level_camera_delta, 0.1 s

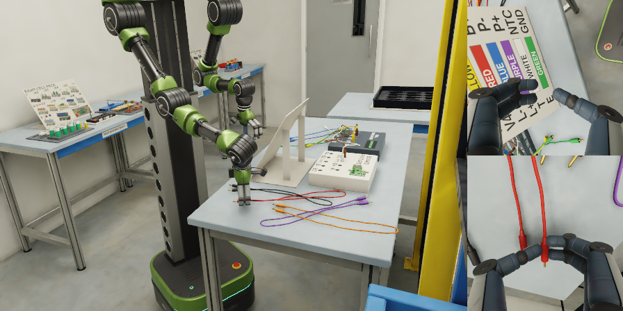R -8 626 1149, -1 100 -2, 6 -1 -100, 5, tips 0 -12 127, 12 10 130, -12 10 130. L 59 541 1565, 30 84 -45, -46 54 70, 20, tips 0 19 130, 12 -18 131, -12 -18 130. Base. Camera 1505, -3 36 93, 100 7 0

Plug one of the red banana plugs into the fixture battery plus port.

R511477494499500498495t500505497i500497498m500494497 L500500500500500500501t500500501i500499500m500500500 B500500500
